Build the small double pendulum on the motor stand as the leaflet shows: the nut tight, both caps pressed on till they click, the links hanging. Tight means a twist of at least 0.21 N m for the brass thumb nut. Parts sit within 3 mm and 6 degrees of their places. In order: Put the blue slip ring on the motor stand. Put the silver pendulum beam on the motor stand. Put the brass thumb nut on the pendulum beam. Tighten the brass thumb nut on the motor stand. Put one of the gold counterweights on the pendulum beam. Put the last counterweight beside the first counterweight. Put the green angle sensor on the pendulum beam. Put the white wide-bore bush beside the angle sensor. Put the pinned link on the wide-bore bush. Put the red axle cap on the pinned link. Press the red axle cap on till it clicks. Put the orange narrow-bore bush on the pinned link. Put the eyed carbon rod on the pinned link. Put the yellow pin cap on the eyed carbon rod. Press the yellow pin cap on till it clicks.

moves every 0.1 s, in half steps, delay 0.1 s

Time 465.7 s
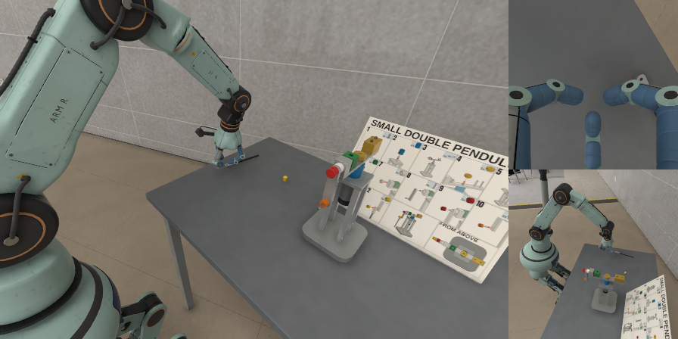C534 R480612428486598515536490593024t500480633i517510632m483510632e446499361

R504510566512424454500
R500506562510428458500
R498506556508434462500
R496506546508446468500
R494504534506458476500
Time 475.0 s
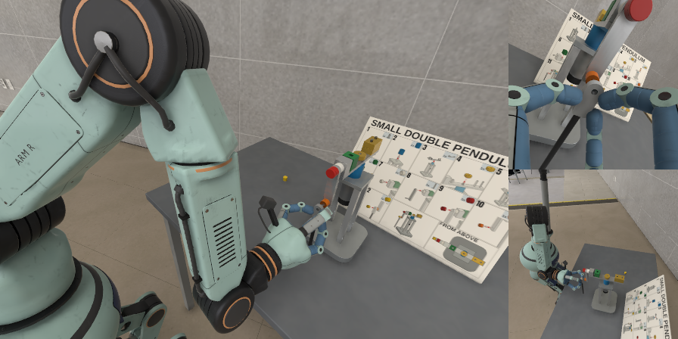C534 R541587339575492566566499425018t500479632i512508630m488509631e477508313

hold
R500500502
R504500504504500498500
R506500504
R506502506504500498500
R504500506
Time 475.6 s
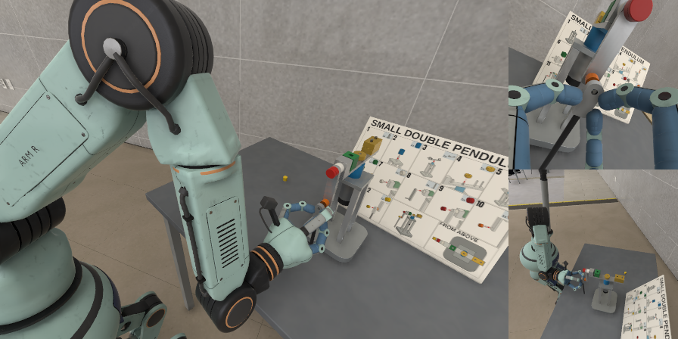C534 R542587340574490566566499425018t500479632i512508630m488509631e478509314

R504500506
R506500504
R506500504
R506500506
R506500506
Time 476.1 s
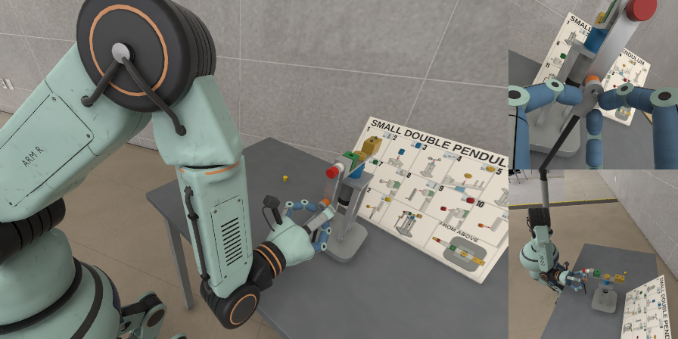C534 R544587342574489566566500425018t500479632i512508630m488509631e478510315

R504500504
hold
hold
Rt500505497i501497500m500497499
Rt500500501i499500500m501500500
Rt500498500i502501500m498501500
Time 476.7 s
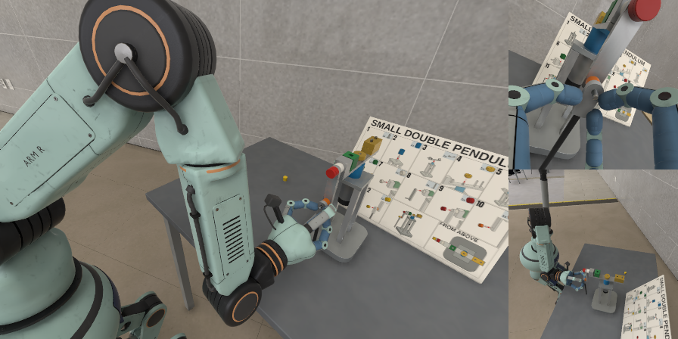C534 R544587342574489566566500425018t500479632i512508630m488509631e478510316

Rt500495500i504502500m496502500
Rm495502500
hold
Rt500501500i504502501m496501501
Ri504502501m497501501
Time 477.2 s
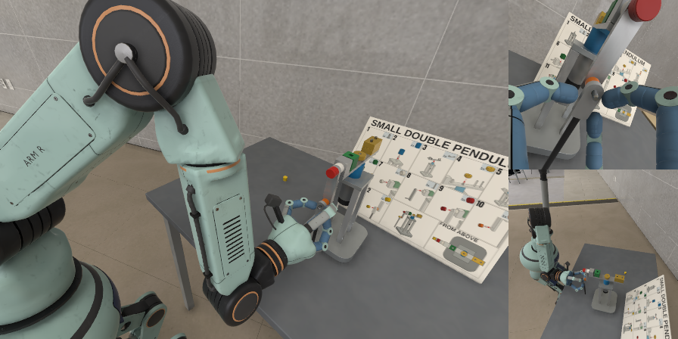C534 R544587342574489566566500425027t500474632i515510630m483511631e478510316

Ri504502502m497501502
hold
R492500492i502501501m498500501
R476502476
R460502478496490498500m499500500
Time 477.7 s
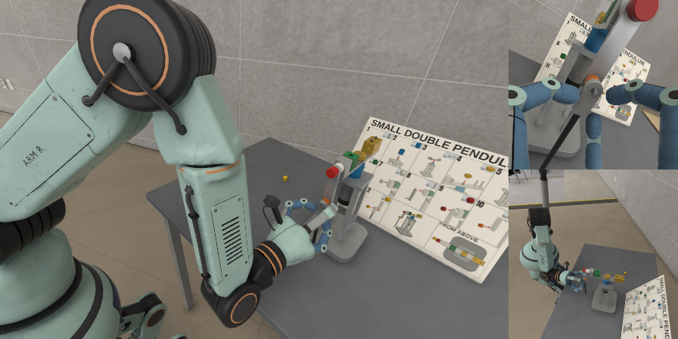C534 R543587341574489566566500425031t500476632i520512632m480512633e478510315

R446500496486474496500
R438500514478460494500
R432502522474452492500
R428506522470448490500
R424510514468446488500
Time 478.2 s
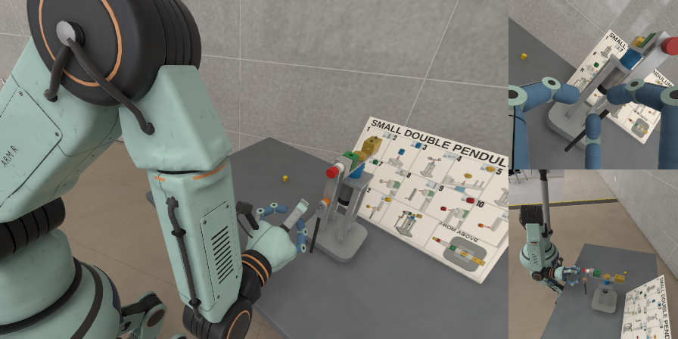C534 R526588343551498586585485450032t500476632i520512632m479512633e475506308

R424514508468446488500
R428516508468444486500
R432518510466442486500
R440516514464440486500
R450514520464440482500
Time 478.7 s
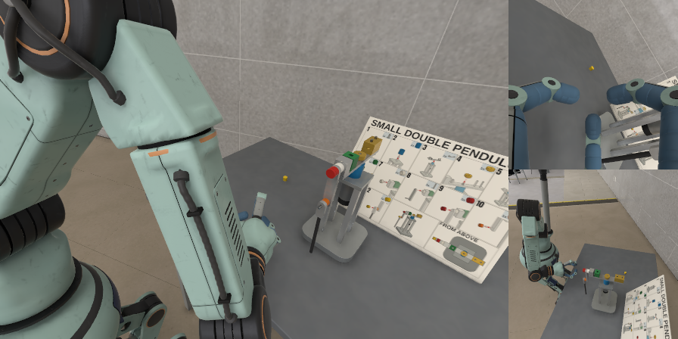C534 R505592345505523597594466503032t500476632i520512632m479512633e470501307

R460512528464438480500
R474506542464438478500
R488498558466440472500
R498490576468442468500
R505482592472444464500
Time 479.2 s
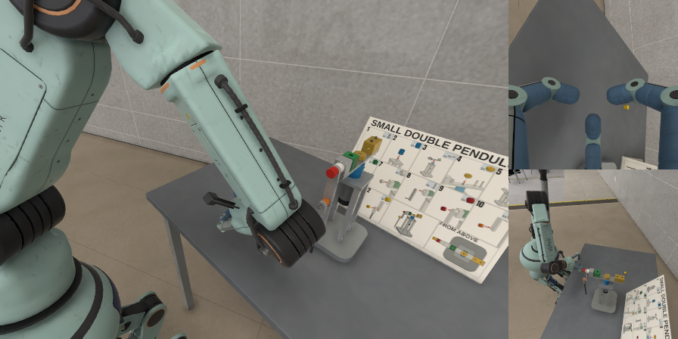C534 R496595356464556575565458563032t500476632i520512632m479512633e463495320

R513484602476444458500
R523496602478444452500
R535508596480444446500
R545520592484442442500
R555530588488442442500
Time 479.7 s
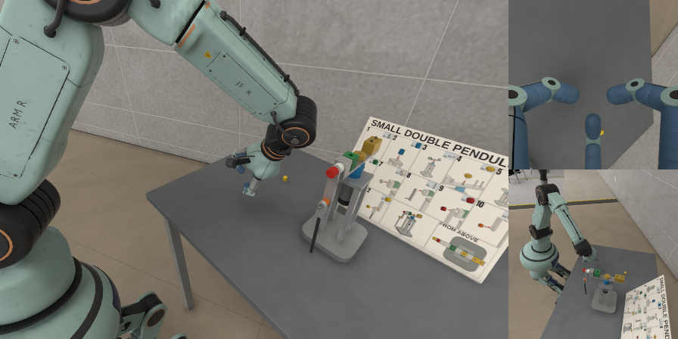C534 R502595382465586538503460592032t500476632i520512632m479512633e454492337

R563536586490444442500
R567538586492446442500
R565538584494446444500
R563540588494446446500
R561540592496446448500
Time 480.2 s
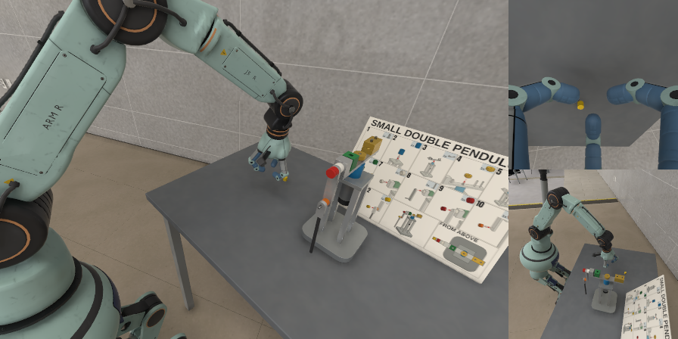C534 R520605405499598521439483577032t500476632i520512632m479512633e456499350

R553538588496448452500
R542532572498456462500
R530526558500466470500
R520520542500474476500
R512514524500484486500
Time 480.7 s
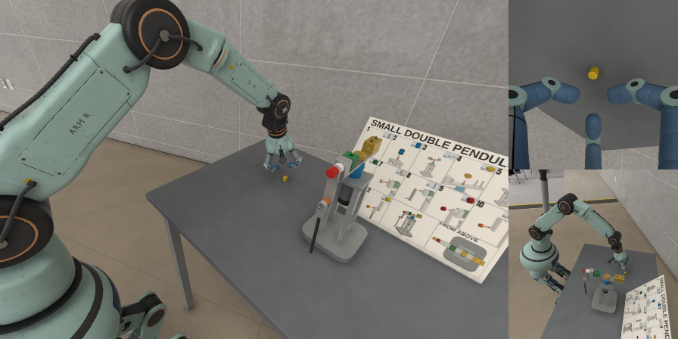C534 R533612427525594524412512545032t500476632i520512632m479512633e460509362

R504508508500494494500
R502504500
hold
hold
hold
hold
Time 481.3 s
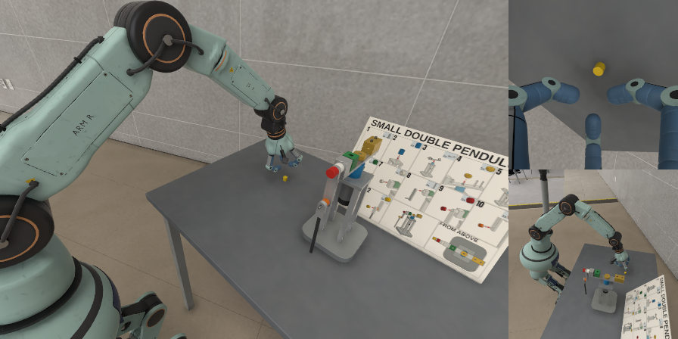C534 R534614429528593525410516541032t500476632i520512632m479512633e460510364

R500500498
hold
R500502498
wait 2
R508506506494500506500
R514512512490500512500
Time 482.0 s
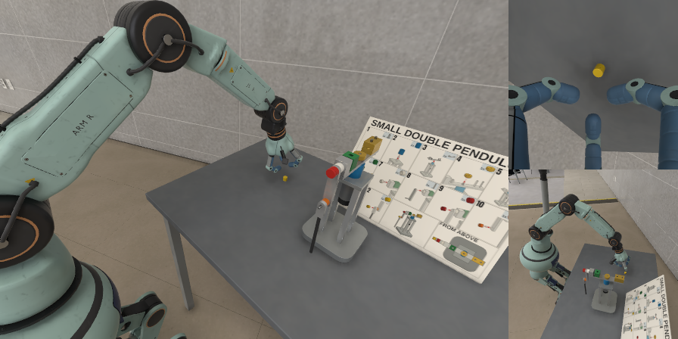C534 R534614429528593525410516541032t500476632i520512632m479512633e460510364

R516522518486500518500
R516528518480500522500
R512530512476500526500
R506532506478500526500
R500540500482500520500
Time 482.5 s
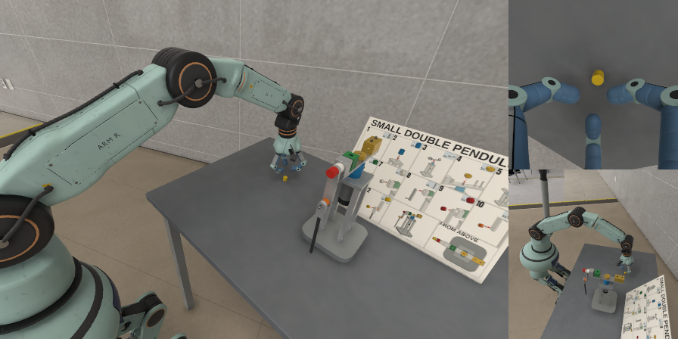C534 R537621432508599508408505539032t500476632i520512632m479512633e469528371

R496546496488500512500
R498544498494500506500
R500538498
R500524500
hold
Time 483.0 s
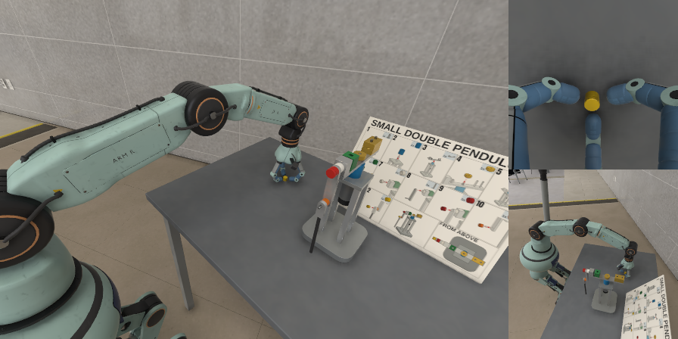C534 R536632431500600500408500539032t500476632i520512632m479512633e474545375

hold
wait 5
Rt500505500i496497500m504498500
hold
Rm504498500
Rt500503500i496498500m504497500
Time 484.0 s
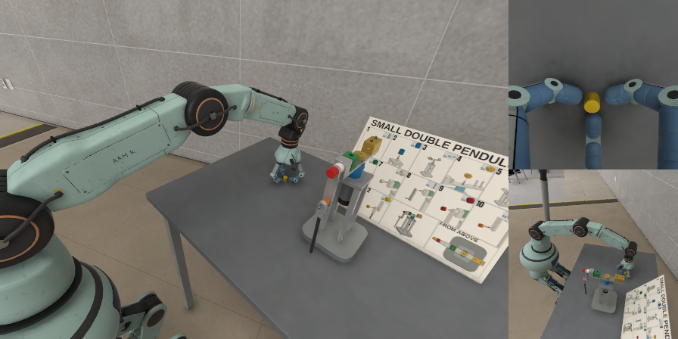C534 R536632431500600500408500539026t500479632i518511632m482511633e474545375

Rt500503500i496498500m504497500
Rt500503500i496498500m504497500
Rt500504500i496497500m505498500
Rt500504500i496497500m505498500
Rt500504500i496497500m505498500
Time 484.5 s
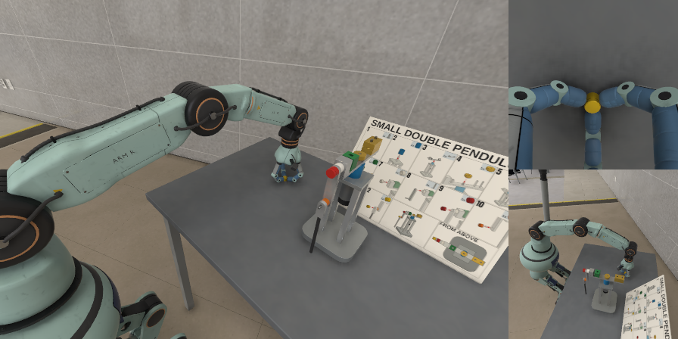C534 R536632431500600500408500539015t500484632i513508632m487507633e474545375

Rt500503497i494497495m506496495
R500500502t500508493i488493489m512493489
Rt500512491i483490485m517490484
R500488500i485491487m516491486
R500468498m515491487
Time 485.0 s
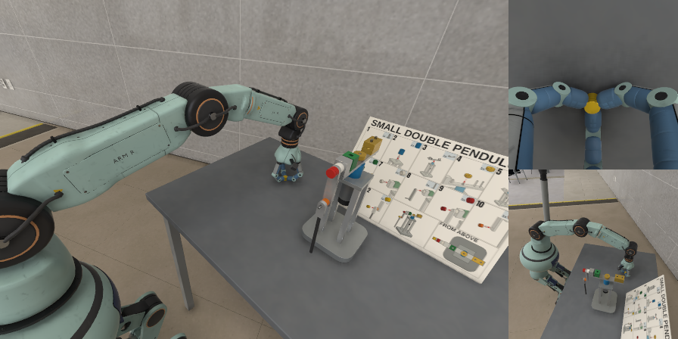C534 R536632432500600500408500539011t500485631i511506631m489506632e474545376

R486454490502504508500
R460454472504510520500
R436460456508518530500
R422466448510522536500
R414468445510524538500
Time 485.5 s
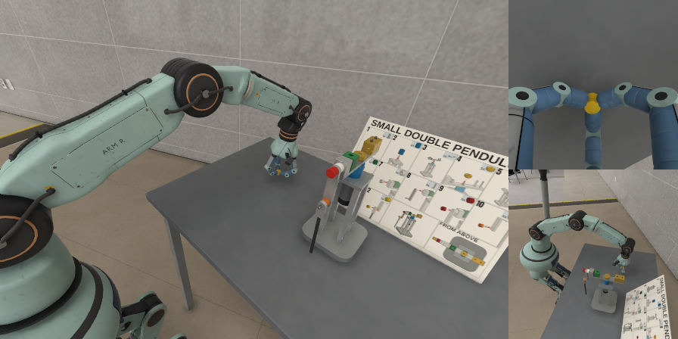C534 R526621425485599505413484547010t500486631i511506631m489506632e472533371

R410468449510526538500
R408466445510530540500
R410468443510530540500
R414470439510532540500
R420472434510536540500
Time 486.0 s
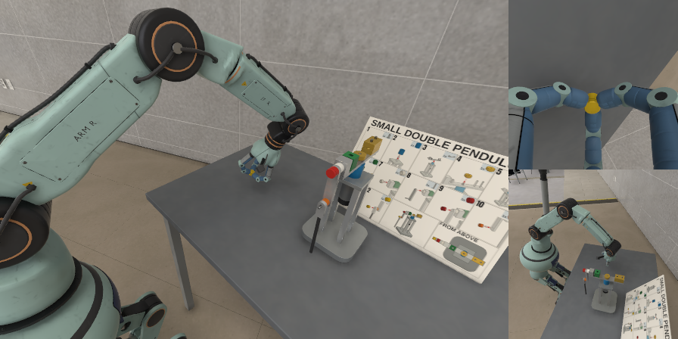C534 R501612410456587522440453564010t500486632i511506631m489506632e467513358

R428476426512540542500
R440480420514544544500
R455482412518550544500
R475486412520550540500
R495490410524552536500
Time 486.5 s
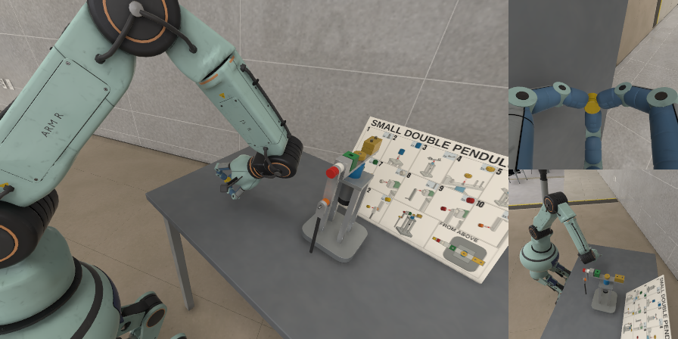C534 R485605390443562555492430571010t500486632i511506631m489506632e464501343

R510492416524552530500
R522490422526554526500
R532486434526552520500
R542480442524554516500
R550476448522556514500
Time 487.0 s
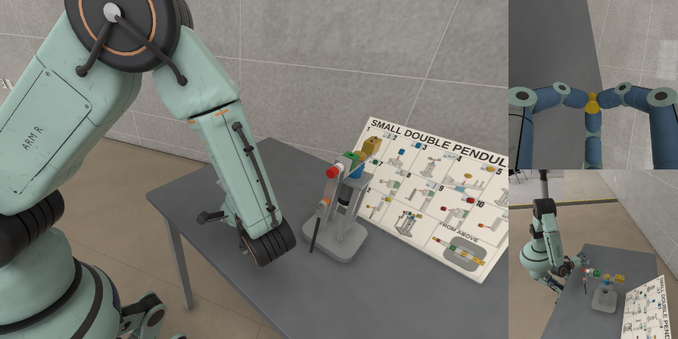C534 R491601370469532589541419543010t500486632i511506631m489506632e471503325

R556476450522556512500
R562474450520556510500
R566474452518554508500
R570472450518554506500
R570472448518554506500
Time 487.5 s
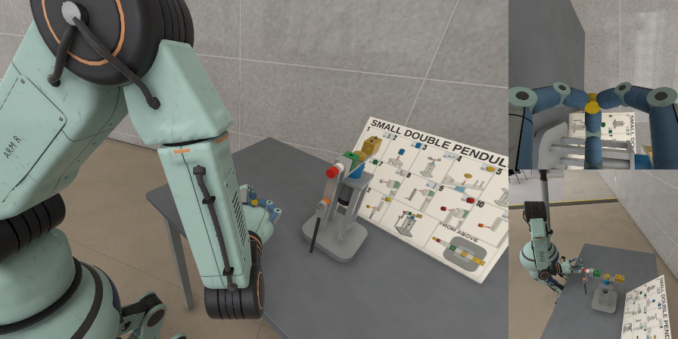C534 R509593356516513598560420501010t500486632i511506631m489506632e473503314

R570472444518554506500
R566472438518552504500
R562472432518550502500
R554476440516544502500t500511492i484492487m514490487
R546482456512534502500
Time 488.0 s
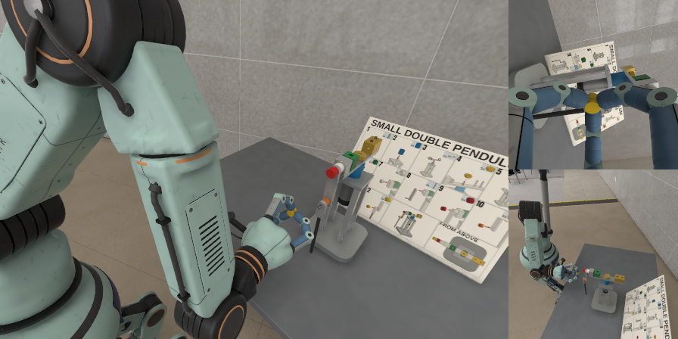C534 R528585339559500581555426460010t500486632i511506631m489506632e471503308

R540488480508524500500
R532494510
R522498520
R510498512
hold
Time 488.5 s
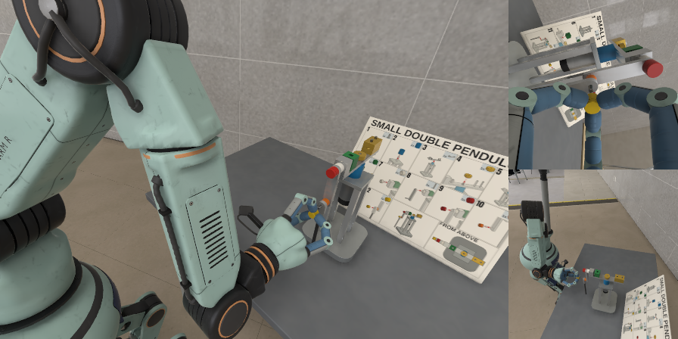C534 R537583337570497572548429449010t500486631i511506631m489506632e472503311

hold
hold
R502502504502500500500
R504504508
R506504510500502500500
R504502508
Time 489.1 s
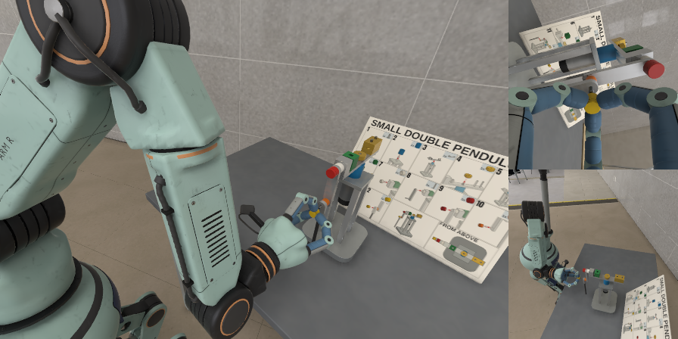C534 R538583338570496571548429449010t500486631i511506631m489506632e472503311

R504500506
R504500504
hold
hold
hold
